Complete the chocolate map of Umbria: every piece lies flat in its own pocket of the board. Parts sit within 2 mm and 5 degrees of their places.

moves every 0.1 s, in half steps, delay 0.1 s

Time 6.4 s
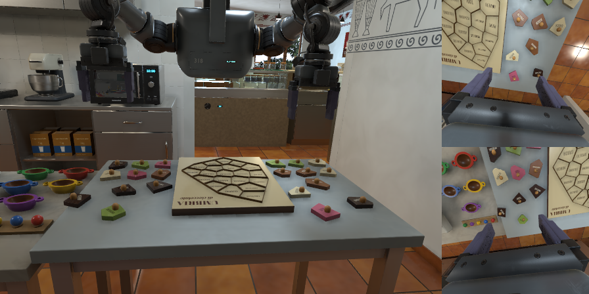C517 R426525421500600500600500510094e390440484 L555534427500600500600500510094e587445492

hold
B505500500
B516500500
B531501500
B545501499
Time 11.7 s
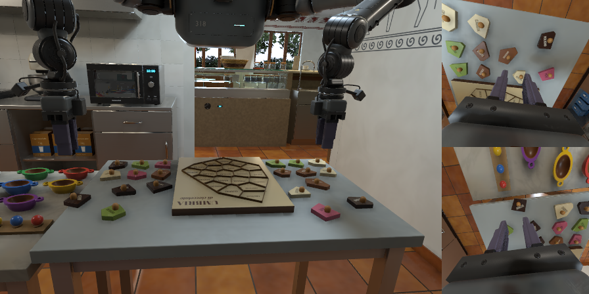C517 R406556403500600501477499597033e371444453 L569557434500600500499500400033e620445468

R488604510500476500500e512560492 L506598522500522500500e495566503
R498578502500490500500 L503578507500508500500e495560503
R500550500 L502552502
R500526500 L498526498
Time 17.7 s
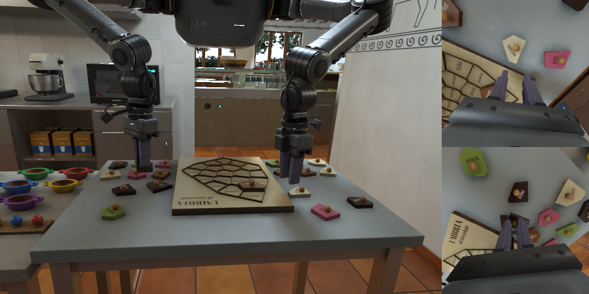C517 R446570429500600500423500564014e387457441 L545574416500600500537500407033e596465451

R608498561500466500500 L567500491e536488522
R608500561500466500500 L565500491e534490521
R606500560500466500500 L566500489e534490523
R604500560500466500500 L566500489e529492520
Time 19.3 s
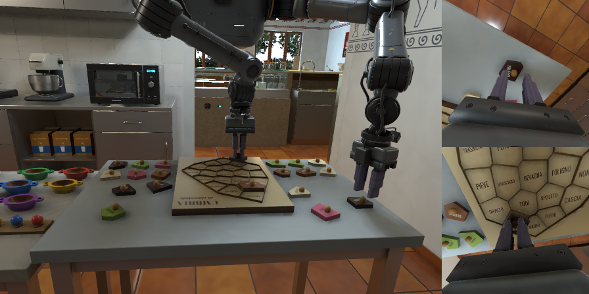C517 R512575468501600500400501494014e456472434 L591579410500600500537500407033e613463463

hold
R500500500
L500502502
R500508502500498502500 L499512504
R499516506500496502500 L497522505
R499518506 L497526504
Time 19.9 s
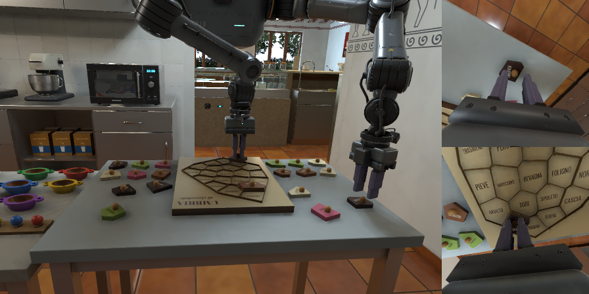C517 R512576468500600500400500494014e456473434 L591580410500600500537500407033e613463463

R500516502500500498519 L500524502500500500478
R500510498 L500514500
R500504498500500500500
hold
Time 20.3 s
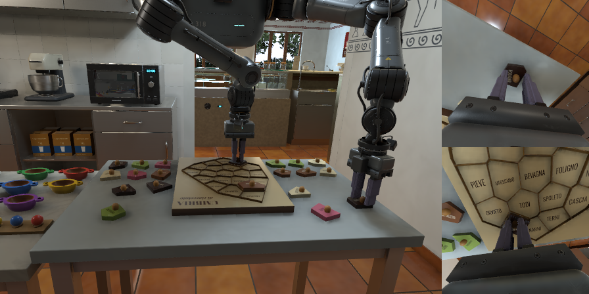C517 R512579468500600500400500493014e456475435 L591585410500600500537500407033e611466462

hold
R500500500
R500498502 L500496500
R498486502 L498478500
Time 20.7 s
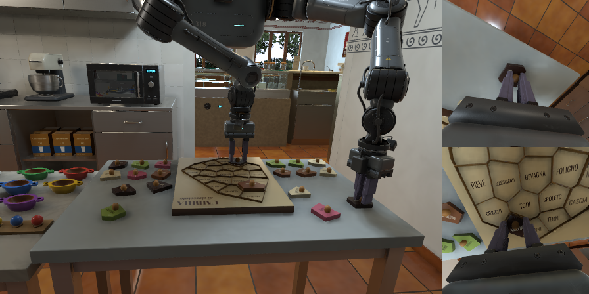C517 R512579468500600500400500493033e457475435 L591585410500600500537500407014e611466462

R492472498 L491458502500500500496
R470472498 L465442509500504500500
R441480500 L436440522500506500500e508466500
R414492501 L406456532500508500500e494474489
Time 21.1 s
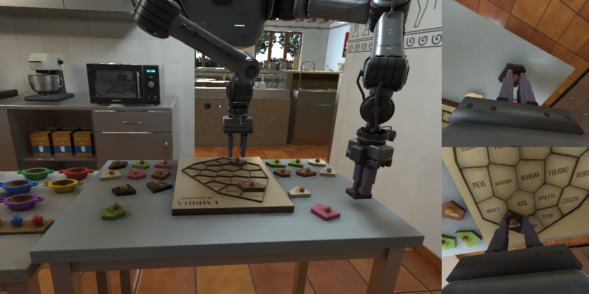C517 R509575468500600500400500493033e454472433 L588576411500600500536500407014e614462463

R400498498 L391478535502510500500e480492480
R394500499500498500500 L384494538502512500500e469508473
R394500499 L386498538500512500500e458514467
R396500499 L386500538500510500500e450512463
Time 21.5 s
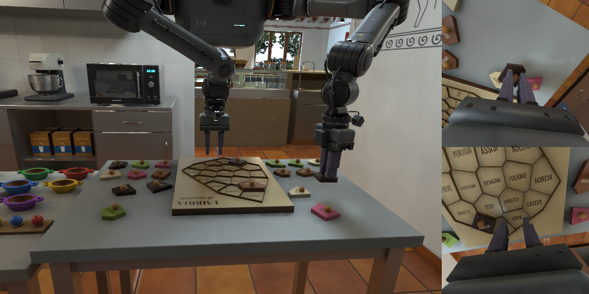C517 R488574468500600500400500492033e436469430 L565570419500600500529500404014e610459459

R396500499e385496511 L386502538502510502500e442514464
R396500499e368506528 L386500538502512502500
R396502501e357514549 L386500538500512500500
R396502499e352510566 L386500538500512500500
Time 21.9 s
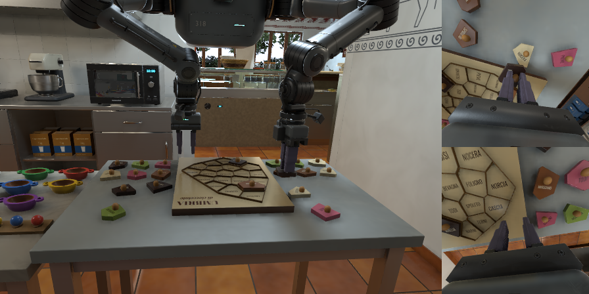C517 R466574468500600500400500492033e410468432 L540570427500600500521500402014e598463451

R394500497e355500583 L386500538500510500500
R394500499500498500500e359492600 L388500538500510500500
R394500501e373482611 L387500536500512500500
R394500499e388474620 L387500536500512500500
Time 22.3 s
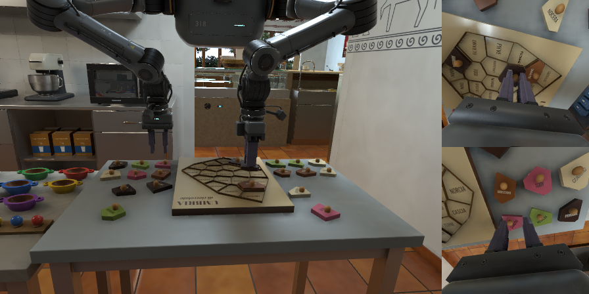C517 R443574468500600500400500491033e378468450 L515570435500600500512500401014e580467444

R396502497e409466616 L393500535500510500500
R400508498e430462604 L414506531500508500500
R408514500e451470592 L438514522500506500500
R433518501 L467522510
